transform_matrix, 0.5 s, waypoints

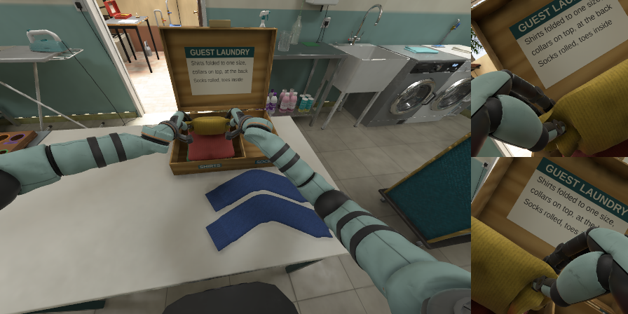R 705 -74 936, 52 34 -78, 83 -1 55, 2, tips 15 36 103, 19 50 106, 8 50 106. L 703 79 936, 52 -34 -78, -83 0 -56, 2, tips 14 -36 102, 18 -51 106, 1 -49 105. Base. Head -9 37. Camera 176 -13 1315, 66 -12 -74, -15 -99 3
right matrix: -0.181 0.833 0.523 0.705 0.940 -0.009 0.340 -0.074 0.288 0.553 -0.782 0.936; gripper: 0.002; thumb: 0.015 0.036 0.103; index: 0.019 0.050 0.106; middle: 0.008 0.050 0.106
left matrix: -0.184 -0.832 0.524 0.703 -0.941 -0.005 -0.338 0.079 0.284 -0.555 -0.782 0.936; gripper: 0.002; thumb: 0.014 -0.036 0.102; index: 0.018 -0.051 0.106; middle: 0.001 -0.049 0.105
base: 0.000 0.000 0.000
head: -0.151 0.650

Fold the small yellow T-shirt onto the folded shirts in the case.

right matrix: -0.157 0.885 0.439 0.669 0.954 0.020 0.300 -0.074 0.257 0.466 -0.847 0.907; gripper: 0.000; thumb: 0.019 0.071 0.080; index: 0.016 0.022 0.090; middle: 0.004 0.035 0.097
left matrix: -0.156 -0.885 0.438 0.668 -0.955 0.022 -0.296 0.080 0.252 -0.464 -0.849 0.907; gripper: 0.000; thumb: 0.019 -0.069 0.080; index: 0.015 -0.021 0.089; middle: 0.004 -0.035 0.097
head: -0.153 0.650
